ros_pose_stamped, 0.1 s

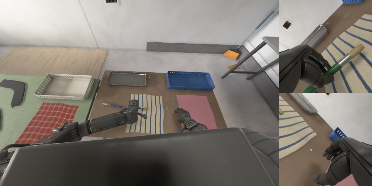R 269 -272 71, 17 0 -98, 98 -1 17, 45, tips 12 10 104, 18 68 106, 3 68 105, -10 69 102, -23 70 91. L 365 -2 54, 7 -1 -100, -98 16 -7, 11, tips 13 -24 104, 17 -49 106, 3 -47 105, -11 -47 101, -23 -43 92. Base. Head -5 60. Camera 118 -6 692, 49 -4 -87, -8 -100 0
right_pose: {position: {x: 0.2687, y: -0.2716, z: 0.0713}, orientation: {x: 0.707, y: 0.701, z: 0.063, w: 0.061}}
right_gripper: {position: 0.0450}
right_thumb: {thumb_x: 0.0122, thumb_y: 0.0104, thumb_z: 0.1043}
right_index: {index_x: 0.0176, index_y: 0.0680, index_z: 0.1057}
right_middle: {middle_x: 0.0034, middle_y: 0.0679, middle_z: 0.1053}
right_ring: {ring_x: -0.0104, ring_y: 0.0687, ring_z: 0.1023}
right_little: {little_x: -0.0229, little_y: 0.0699, little_z: 0.0913}
left_pose: {position: {x: 0.3654, y: -0.0021, z: 0.0536}, orientation: {x: -0.648, y: 0.761, z: -0.026, w: 0.024}}
left_gripper: {position: 0.0110}
left_thumb: {thumb_x: 0.0128, thumb_y: -0.0244, thumb_z: 0.1043}
left_index: {index_x: 0.0172, index_y: -0.0486, index_z: 0.1058}
left_middle: {middle_x: 0.0025, middle_y: -0.0475, middle_z: 0.1052}
left_ring: {ring_x: -0.0108, ring_y: -0.0472, ring_z: 0.1015}
left_little: {little_x: -0.0233, little_y: -0.0433, little_z: 0.0917}
base: {forward: 0.0000, left: 0.0000, turn_left: 0.000}
head: {pan: -0.083, tilt: 1.050}

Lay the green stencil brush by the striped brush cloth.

right_pose: {position: {x: 0.2686, y: -0.2715, z: 0.0715}, orientation: {x: 0.707, y: 0.701, z: 0.063, w: 0.062}}
right_gripper: {position: 0.0451}
right_thumb: {thumb_x: 0.0121, thumb_y: 0.0108, thumb_z: 0.1045}
right_index: {index_x: 0.0176, index_y: 0.0682, index_z: 0.1057}
right_ring: {ring_x: -0.0105, ring_y: 0.0681, ring_z: 0.1023}
left_pose: {position: {x: 0.3301, y: -0.0555, z: 0.0432}, orientation: {x: -0.651, y: 0.758, z: -0.033, w: 0.027}}
left_gripper: {position: 0.0000}
left_thumb: {thumb_x: 0.0137, thumb_y: -0.0422, thumb_z: 0.0983}
left_index: {index_x: 0.0168, index_y: -0.0377, index_z: 0.1014}
left_middle: {middle_x: 0.0033, middle_y: -0.0421, middle_z: 0.1024}
left_ring: {ring_x: -0.0106, ring_y: -0.0468, ring_z: 0.1015}
base: {forward: -0.0002, left: -0.0001, turn_left: 0.000}
